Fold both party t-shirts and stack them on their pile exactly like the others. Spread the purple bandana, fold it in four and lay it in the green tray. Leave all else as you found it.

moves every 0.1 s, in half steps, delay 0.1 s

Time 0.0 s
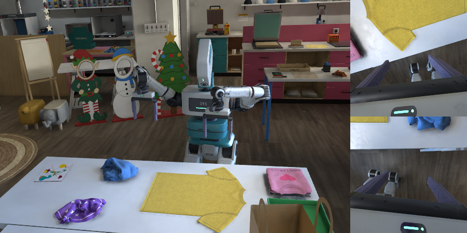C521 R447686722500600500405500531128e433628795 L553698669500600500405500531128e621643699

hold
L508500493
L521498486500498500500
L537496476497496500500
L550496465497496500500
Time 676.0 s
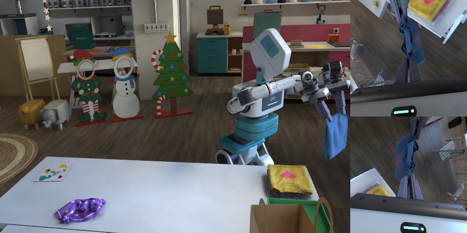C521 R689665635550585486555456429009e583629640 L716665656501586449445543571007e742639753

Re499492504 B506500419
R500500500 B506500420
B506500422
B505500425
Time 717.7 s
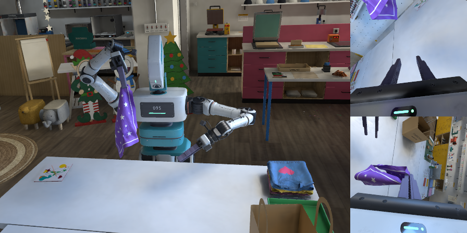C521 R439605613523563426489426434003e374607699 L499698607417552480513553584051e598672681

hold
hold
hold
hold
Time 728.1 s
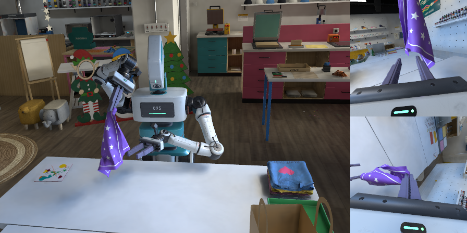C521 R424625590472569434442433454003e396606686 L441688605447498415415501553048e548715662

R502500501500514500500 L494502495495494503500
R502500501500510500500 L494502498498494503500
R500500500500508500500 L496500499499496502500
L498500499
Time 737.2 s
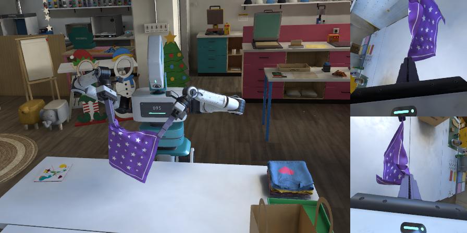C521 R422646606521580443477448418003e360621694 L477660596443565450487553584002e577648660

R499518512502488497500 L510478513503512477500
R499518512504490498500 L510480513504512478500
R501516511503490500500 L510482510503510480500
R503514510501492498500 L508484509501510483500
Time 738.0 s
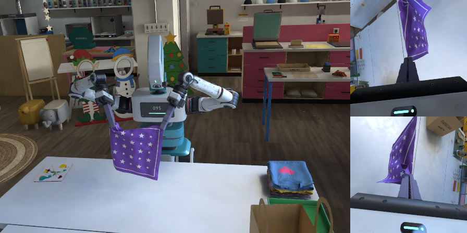C521 R422653610530580449487450414003e355627695 L480653601455580460513550586002e568637657

L500500500500500500500
hold
hold
hold
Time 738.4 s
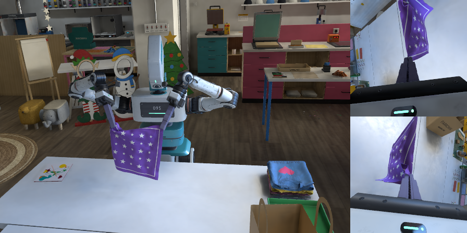C521 R422653610530580449487450414003e354628695 L480653601456580460513550585002e567637657

hold
hold
hold
hold
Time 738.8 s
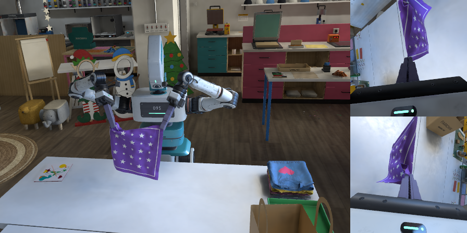C521 R422653610530580449487450414003e355628695 L480653601456580460513550585002e567637657

hold
hold
hold
hold
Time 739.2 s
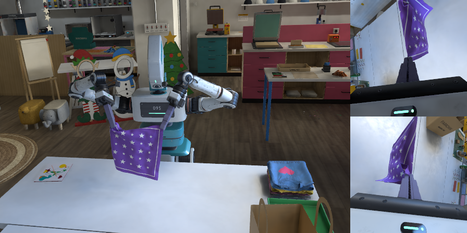C521 R422653610530580449487450414003e355628695 L480653601456580460513550585002e567637657

hold
hold
hold
hold
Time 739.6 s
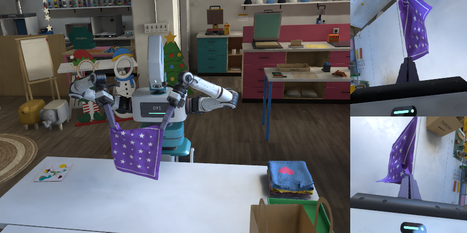C521 R422653610530580449487450414003e355628695 L480653601456580460513550585002e567637657

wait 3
B496500496
B484500485
B468501471
R497496508 B455502460
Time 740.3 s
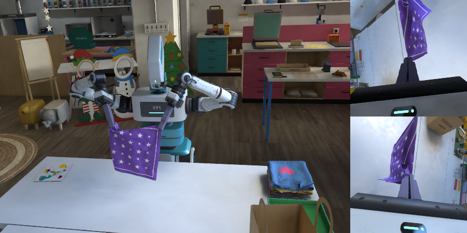C521 R419653615529581448484451414003e354628700 L477653604455580462516550585002e566637658

L498496506 B450502454
B451502455
B459501462
B473501475
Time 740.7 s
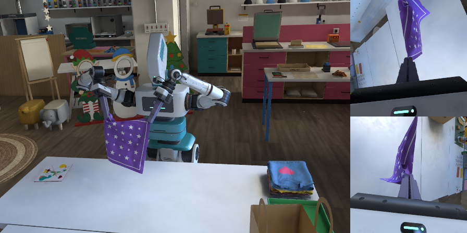C521 R406653646522580444473450418003e354628737 L462653627450580467527550582002e558637667

R501502496 B489500489
R502504491 L503504492
R502504494502500501500
R500500500
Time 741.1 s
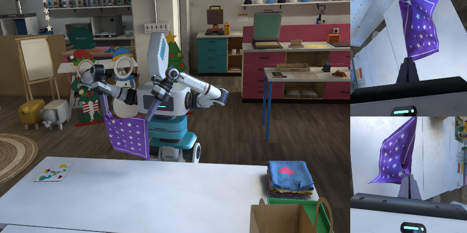C521 R404653652520580444470450419003e355628750 L459653632449580469530550581002e556637670

L500498503
hold
hold
hold
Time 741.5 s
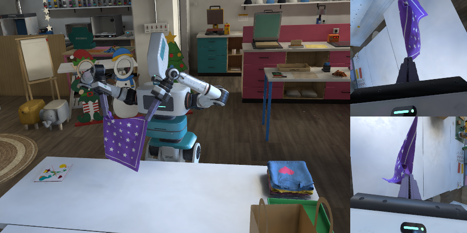C521 R404653652519580444471450418003e355628749 L459653632449580469530550581002e556637670

hold
hold
hold
hold
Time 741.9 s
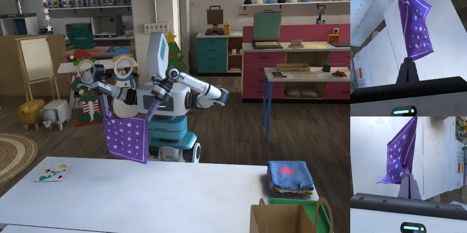C521 R404653652519580444471450418003e355628749 L459653632449580469530550581002e556637670

hold
hold
hold
R505502507 L507500508
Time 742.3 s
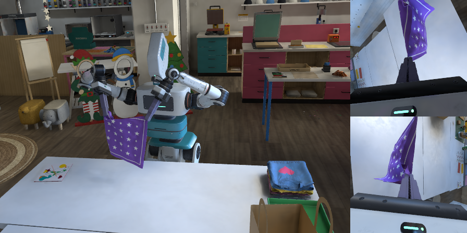C521 R404653652519580444471450418003e355628749 L459653632449580469530550581002e556637670

R510504513504498498500 L512502517501498498500
R518506519507496498500 L517502526504496498500
R523510526507496498500 L523502533505496497500
R527514531507496498500 L528504539505496497500
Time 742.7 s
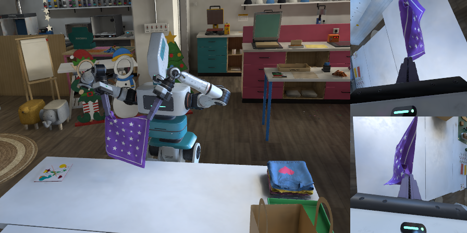C521 R407654655521582447471453416003e355628749 L462653636450581469528549583002e558637671

R527514534508496496500 L531506545507496495500
R528514535511496496500 L530508546507496495500
R528514535511496496500 L530506546507496495500
R528516535510496497500e501496506 L531508545507494495500e523494516
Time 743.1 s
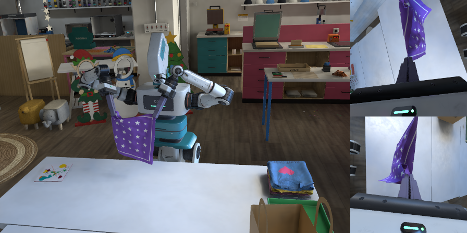C521 R413657663525584453473459413003e354628750 L469654646454584471527545585002e563637673

R528518535510496497500e499496507 L531508545507494495500e523494516
R530516536508494496500e498500506 L530508546507496495500e520496513
R527518537510494497500 L528510545507496495500
R527518537510496497500 L528510545508496496500
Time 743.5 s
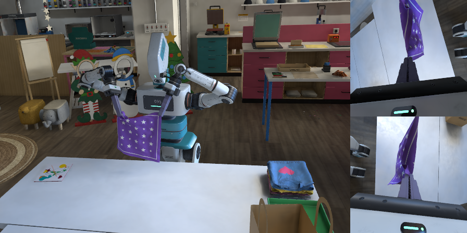C521 R420661670529587459475466409003e354628751 L476656656458586473525540588002e568636676

R529518538510496497500 L530510546510496497500
R527518537510496497500 L530510546510496497500
R527520537510496500500 L530510546510496497500
R530520536509496502500 L530512546512496497500
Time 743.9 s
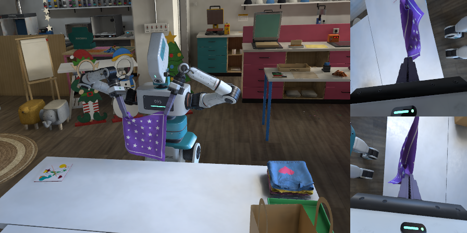C521 R426665679531589466477473407003e354628751 L483658666460589476522534591002e573637679

R530520536507494501500e504492501 L530512546514496498500
R527520537508494499500 L528512545513496500500
R527520537510496500500 L527514547511496499500
R527524537510496500500 L527516547512496497500e522504517
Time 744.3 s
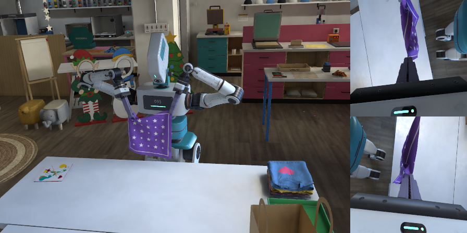C521 R432669687532591473481478404003e354627751 L489661676462591483519526595002e578639682

R526528538509496502500 L525518545512494497500e524504518
R522528540509494502500 L521520547514494498500
R518530542510494500500 L519524548514496498500
R514536541508498499500 L515528542511498499500
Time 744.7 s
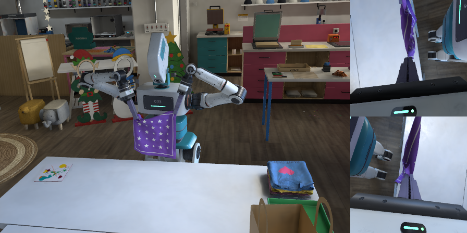C521 R438675695531593480484485402003e355627750 L495665686464593490515516597002e583640686

R509538537508500499500 L509534537510500497500
R506540535508500499500e492508507 L506540535510500497500
R502540527508500499500e491510505 L502542527508500499500
R499530504507500498500e495512496 L499536502506500499500
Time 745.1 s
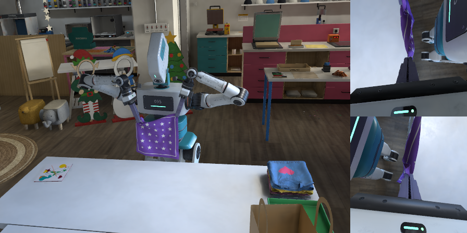C521 R440684703532594486484491402003e354629750 L497674694465594496515509598002e586643687

R496520479 L495528473
R494512462 L495518455503500500500
R495508458 L494512449
R493506457 L492512448
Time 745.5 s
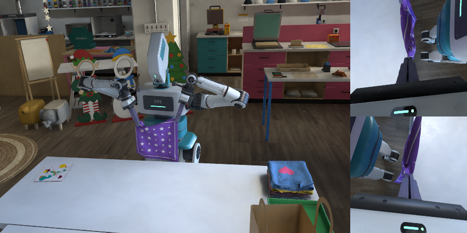C521 R439688698533594489484493401003e354631748 L496679688465594499515506599002e587647687

R493508457 L494514449e497504495
R494514459 L494520452
R496520464502500501500 L493526457500500500500
R496526466 L494532459502500501500
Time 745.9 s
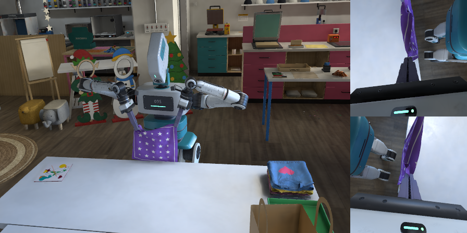C521 R437691689533594489485494401003e355633743 L494683678465594499515506599002e586649685

R495530468501500498500e505508484 L495536461502500501500
R495532471501500498500 L494538462
R495532471 L494538465501500498500
R496534469502500501500 L494538465
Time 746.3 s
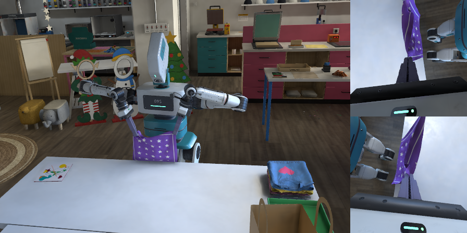C521 R436698682533594491485496401003e356635738 L493691669465594501516505599002e585653683

R496532469503500500500 L494536462503500500500
R495532468503500500500 L495536461
R495530468503500500500 L494536462503498500500
R496530466 L496534464503498500500
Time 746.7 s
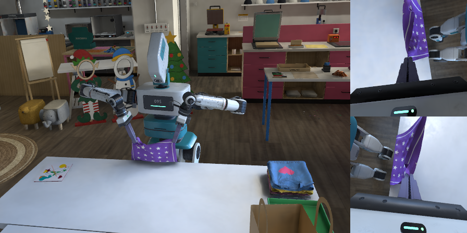C521 R435705675533594493485498401003e358639733 L491699661466594503516502599002e583656681

R496530466503500500500 L497536462503500500500
R496530466503500500500 L494536462503500500500
R494530465503500500500e514512478 L494536462503500500500
R493532467503500500500 L494536462503500500500
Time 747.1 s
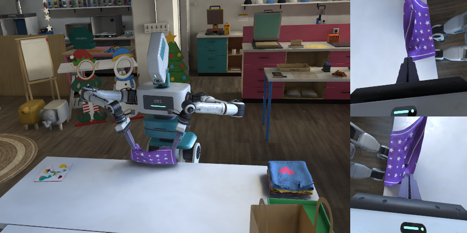C521 R434712668534594495485500401003e361643727 L490707652466594506516500599002e581659678

R495532468503502500500 L495536461e486506489
R496530466503502500500 L494536462503498500500
R496530466503500500500 L496534464
R496530466503500500500 L496536464503500500500
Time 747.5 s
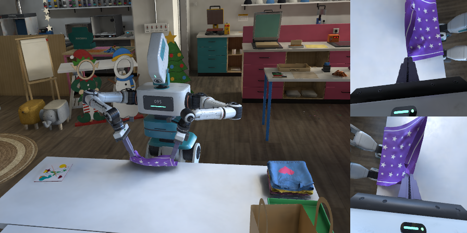C521 R433719660534594498485503401003e364647722 L489715644467594508515497599002e577661675

R496532466503500500500 L494536462503500500500
R496532466503500500500 L494536462504500498500
R495532468503500500500e523518477 L494536462504500498500
R495530468503500500500e526516477 L494536462504500501500
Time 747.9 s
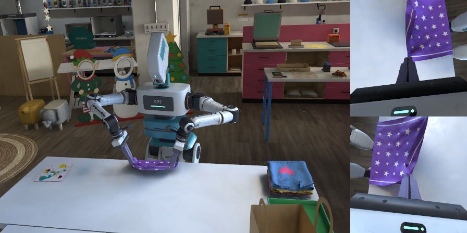C521 R432726653535594501485506401003e369653717 L487724635468594511515494599002e572664672

R496530466504500501500e528522477 L496534464
R496530469504500501500e529520479 L496532466503500500500
R495526473503502500500 L496530469
R496520479 L496524476503500500500
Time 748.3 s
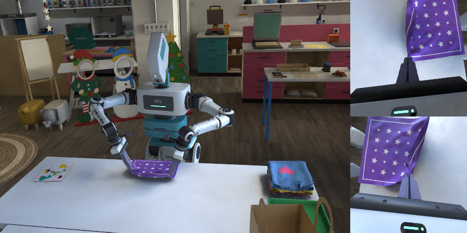C521 R431732646535594504485510402003e375657711 L486731628467593514516491598002e565667668

R497512485500500500500 L498514483
R499508492 L499508492
L500502497
hold
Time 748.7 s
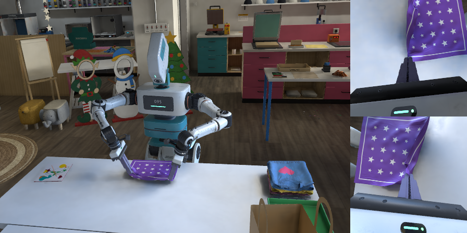C521 R430735643535593504485510402003e378660709 L486734625467593515516490598002e562669667

hold
hold
hold
R498500499
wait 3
